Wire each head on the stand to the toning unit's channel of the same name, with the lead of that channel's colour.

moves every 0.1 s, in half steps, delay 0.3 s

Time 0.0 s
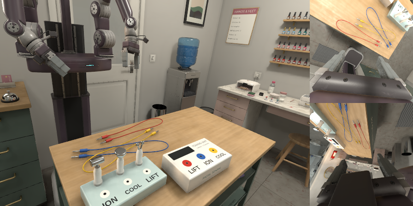C521 R405545437570570512449538577094e354440452 L471541486508595471449479417094e429431525

hold
L500498500 B500500503
B501501511
B503503522
R500498502 B504504534
B505505544
B505506553
L500500502 B506508562
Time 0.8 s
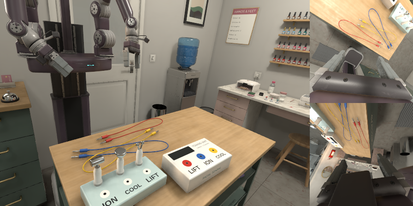C521 R410545438569570516445538574094e359440451 L473541491510595472453479414094e430431527

B507509570
B508509575
B508509579
B509510582
B509510583
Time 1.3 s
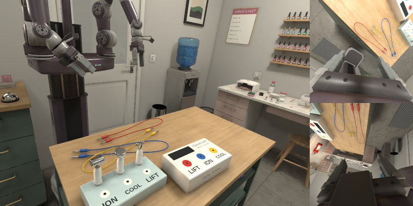C521 R432545448564570532429538560094e379440449 L481541514516595474474479406094e431431539

B508510582
B508509579
B508509575
B507508569
B506508562
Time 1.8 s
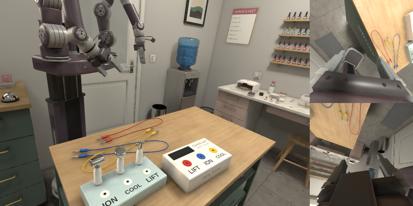C521 R456545467552570549415537536094e405440452 L484541545523595480503479402094e428431554

B506506554
B505505544
B504504534
B502503523
B501501512
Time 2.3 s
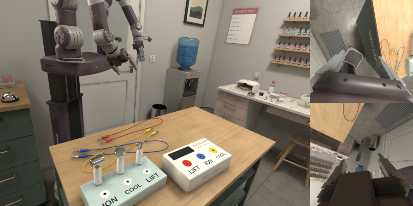C521 R469545485540570559409537517094e423440460 L480541567526595485524479405094e423431564

B501499507
B502497513
B502494526
B504491539
B505489551
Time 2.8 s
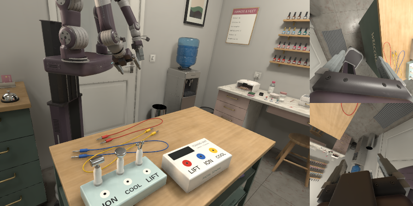C521 R471545490537570561408538512094e427440462 L477541572527595487529479407094e421431566

B507487560
B507485569
B508484575
B508483579
B509483580
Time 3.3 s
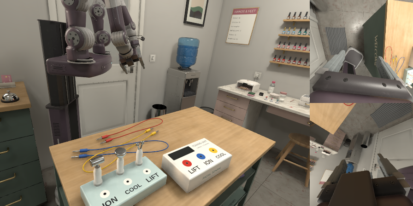C521 R478545499524570567407538494094e439440463 L468541581529595492546479414094e414431564

B509483579
B509484577
B508485572
B507486565
B506488556
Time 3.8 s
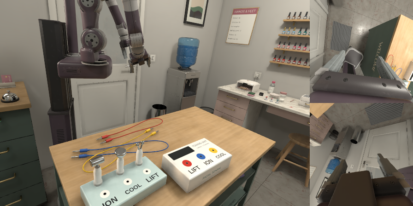C521 R484545514505570571413538468094e457440469 L452541590530595501569479430094e404431559

B504490546
B503493534
B502495521
hold
hold
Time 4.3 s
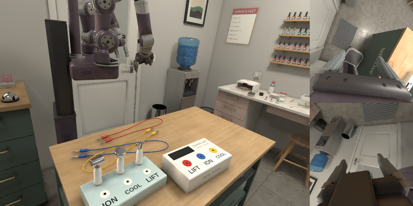C521 R485545526491570570420537452094e468440476 L439541594529595507581479445094e399431554

hold
hold
hold
hold
R500500498 L500500498
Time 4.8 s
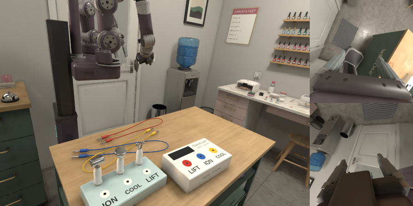C521 R485545527490570570421538451094e468440477 L438541594529595507581479446094e398431554

R500510500e500510500 L500510500e500510500
R500526500e500528500 L498526500e500528500
R498542500e502542500 L498542500e502542502
R498552500e508550503 L500552498e503546506
R500552500e506550503 L500552498e503548506
R502548498e502548500 L500550500e502548502
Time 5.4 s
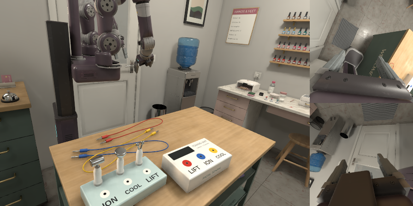C521 R485550526490570570421538451094e469445477 L438546594529595507581479446094e399436554

R500544498e498546498 L498544500e498548498
R498536500e490540497 L498536500e495544491
R498520500e488526496 L498520498e493530489
hold
hold
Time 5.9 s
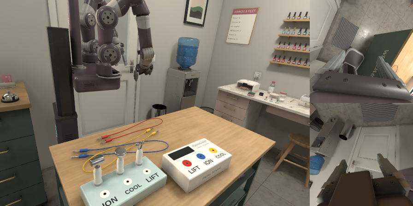C521 R485563527490570570421537451094e469457477 L438559594529595507581479446094e399449554

L500500500
hold
hold
R501502496
R512510487497500494500
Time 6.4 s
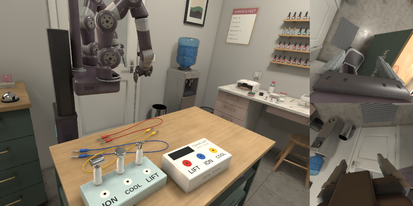C521 R485563527490570570421538451094e468458477 L438560594529595507581479446094e398450554

R528522471490498487500
R547536450482498480500e525508493
R560552425475496473500e540510489
R568566398466492469500e553512483 Le502500502
R568574368455486470500e558518473 Le500504500
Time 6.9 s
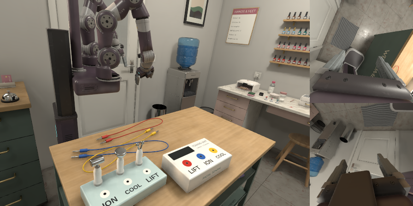C521 R491568521495575566425541448094e471460476 L438560594529595507581479446094e398450554

R557580338447480473500e560522459 Le498504498
R538582315440472480500e559528447 Le498504498
R508580295437466492500
R477572285437460506500
R443562285441454521500
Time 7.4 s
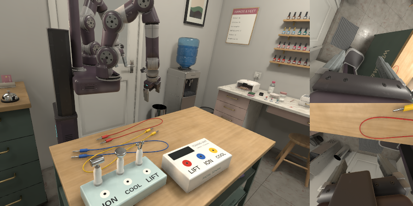C521 R506587485508594533444532423094e487465466 L438560594529595507581479446094e398450554

R412552295449452534500e539550400
R383540313460450547500e520556396
R354526336472450561500
R346514365486454565500e493558396
R352506400496460562500
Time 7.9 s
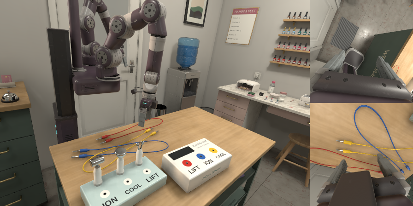C521 R490603433485598488480486403094e497477441 L439560594529595507581479446094e398451553

R358496427504466559500
R375490450511472554500
R397490467514478546500
R422492480513484536500
R447492491509490525500
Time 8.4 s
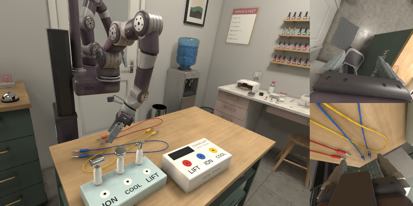C521 R453605407444580476523487403094e491491417 L438560593529595507581479446094e398451553

R472494498504494515500
R490496501501498506500
hold
hold
hold
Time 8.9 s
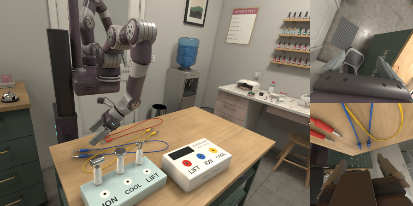C521 R441604404432569477532500405094e488496410 L438560593529595507581479446094e398451553

hold
R498498502
R498498504
hold
R500498502
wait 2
R488508498500500500460
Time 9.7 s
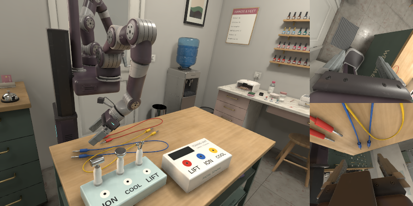C521 R441604405432569477532500405094e488496410 L438560593529595507581479446094e398451553

R478518495500500500460
R474524495500502500460
R478526495500502498473
R482528498
R484530498
R486530498
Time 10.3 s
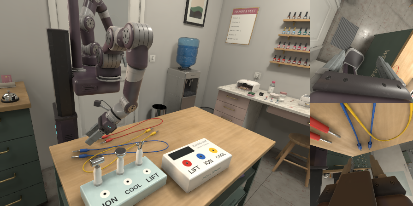C521 R436609403432570478531500405031e484501406 L438560593529595507581479446094e398451553

R488532498500502500500
R494532501
R496528499
R498518500
R500508502
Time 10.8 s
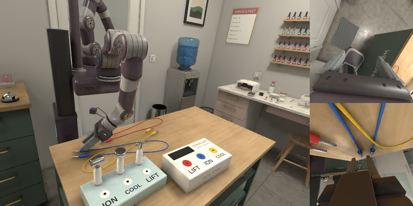C521 R433617402431570479530500405031e482510402 L438560593529595507581479446094e398451553

hold
hold
R500498502500500500469
hold
hold
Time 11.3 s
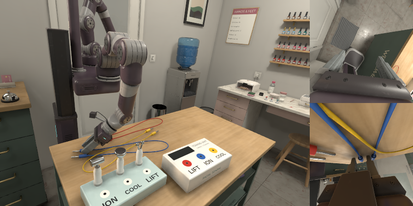C521 R433620402432570479530500405031e482513401 L438560593529595507581479446094e398451553

hold
hold
hold
R500462500498500500500
R502424496494504501500
R507390489478522501500
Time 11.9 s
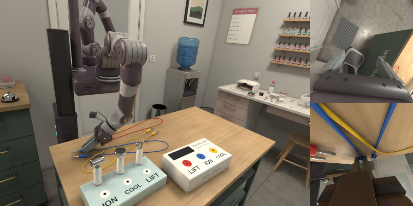C521 R433620402431570479530500405013e482513401 L438560593529595507581479446094e398451553

R513374479457540503500
R518376472439554502500
R523388465429562503500
R532398456423564500500
R539406447422562496500
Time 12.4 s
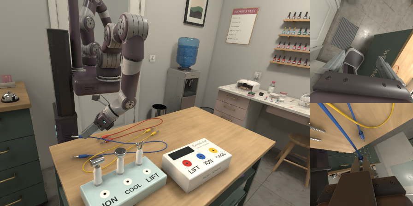C521 R436594398426564478507474404013e481488410 L438560594529595507581479446094e398451553

R544414439420560494500
R549424434418560491500
R554434426417558489500
R559444419417558487500
R563458415419558484500
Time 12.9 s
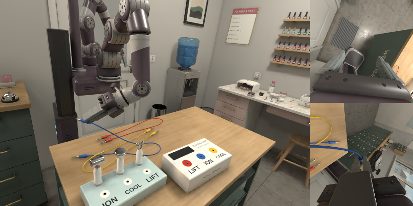C521 R446571384417553482460422452013e480477417 L438560594529595507581479446094e398451553

R566470414420556482500
R564484413422554480500
R561500415424554478500
R561520415426558476500
R559538417427560474500
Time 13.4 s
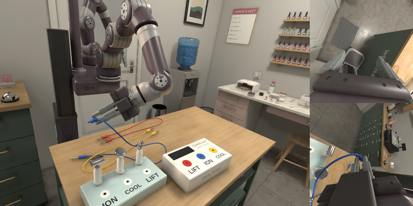C521 R462561362417554488445425537013e483483412 L438560593529595507581479446094e398451553

R552562428427562472500
R540586443431562471500
R518604468445554475500
R499610490460540481500
R487592504475522489500
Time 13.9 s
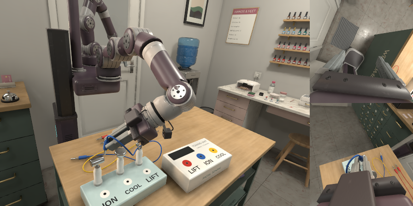C521 R476573342426566494473478594013e486509401 L438560593529595507581479446094e398451553

R484566512
R491534511496502498500
hold
hold
R500498502
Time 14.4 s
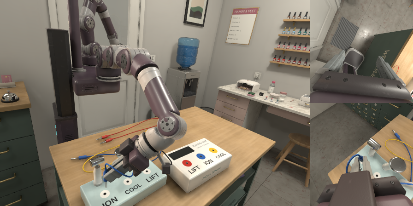C521 R474594342431572494490499600013e485520399 L438560593529595507581479446094e398451553

hold
R496504501
R492512501502500498500
R492518501
R496520501
R498520502
R498518502
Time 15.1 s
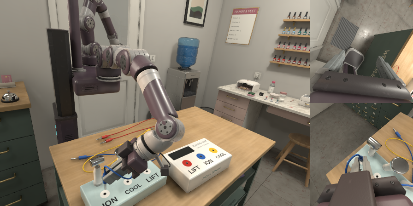C521 R473596342431572495491498600013e484521398 L438560593529595507581479446094e398451553

R500518502
R499522504
R499526504
R500526502
R498530502
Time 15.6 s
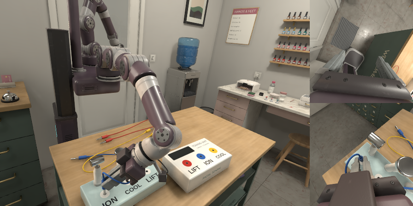C521 R473601342431573495491498600013e484527398 L438560593529595507581479446094e398451553

R498530502
R498534502
R498530500
R498522500
R498520500
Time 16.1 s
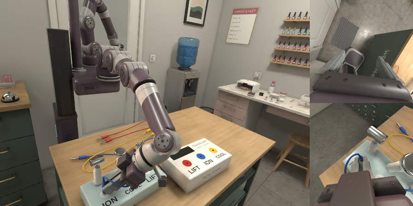C521 R473606342431572494490499600013e485533398 L438560594529595507581479446094e398451553

R498516500
R498510500
R498502500
R498496500
hold
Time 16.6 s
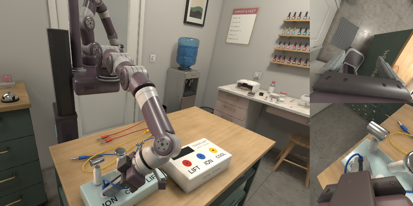C521 R473607342430571494491499600013e485534398 L438560594529595507581479446094e398451553

R498494500
hold
hold
R498494500500500500518
hold
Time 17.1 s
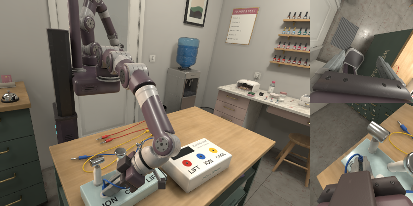C521 R473607342431572495491498600013e484532398 L438560593529595507581479446094e398451553

hold
hold
R510488503
R534462504
R558432507
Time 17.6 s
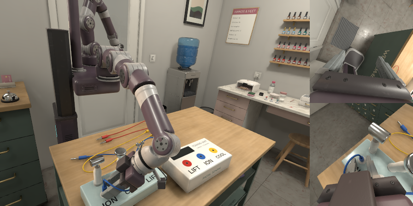C521 R473606342431572495491498600030e484532398 L438560593529595507581479446094e398451553

R571402509
R565390512498498500500
R540398519492494499500
R515412526488492498500
R506422535480486495500
